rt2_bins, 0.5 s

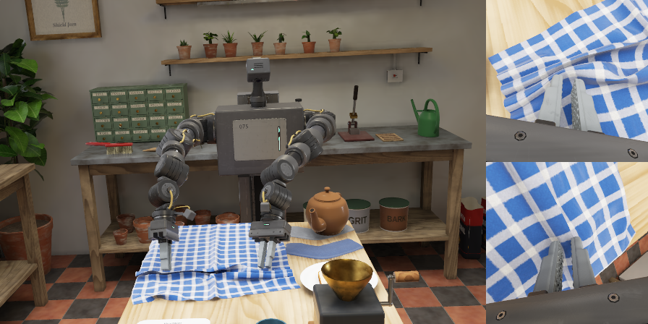R 844 -279 895, 53 5 -85, 84 -16 51, 12. L 845 -5 892, 69 -20 -70, -45 -87 -19, 12. Camera 2132 -11 1501, -97 -3 -24, -2 100 -5

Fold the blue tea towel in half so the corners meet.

0 44 113 166 118 172 134 193 64 136 162 164 166 94 202
